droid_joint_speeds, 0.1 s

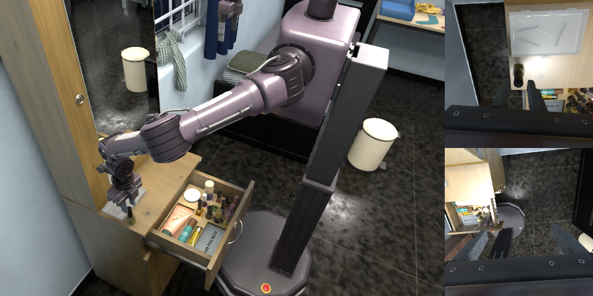R joints 153 44 -130 123 -76 40 158, 392 -208 1242, 0 0 -100, 0 -100 0, 110. L joints 69 54 -109 73 -52 -2 103, 465 393 818, 0 0 -100, -12 -99 0, 28. Torso joints 853. Base. Camera -35 886 1730, 25 -69 -68, -91 -41 8

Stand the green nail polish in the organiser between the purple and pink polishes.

[0.00, 0.00, 0.00, 0.00, 0.00, 0.00, 0.00, 0.00, -0.06, -0.08, -0.01, -0.13, 0.05, 0.04, -0.07, 0.74, 0.000, 0.000, 0.000, 0.00]
